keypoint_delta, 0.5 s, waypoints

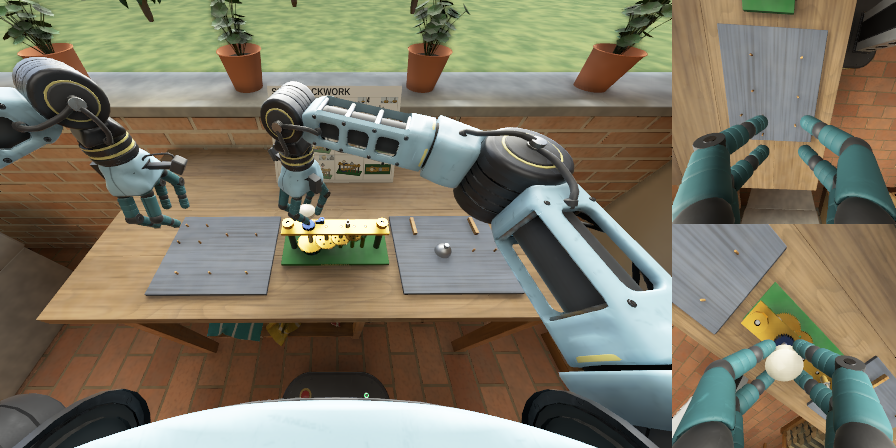R -67 383 337, 0 100 0, 70 0 71, 17, tips 19 -16 130, 19 17 131, -19 18 130, -19 -17 131. L -332 340 293, 0 100 0, 5 0 -100, 33, tips 19 24 131, 19 -25 131, -19 -24 131, -19 24 131. Base. Head 0 52. Camera 551, 0 79 61, 100 0 0

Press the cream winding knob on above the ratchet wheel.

R500516501510499510489500489t499509497i501484494m501484494r501516494 L500500500501500496500500505i500500500m500500500r500500500 B500500500
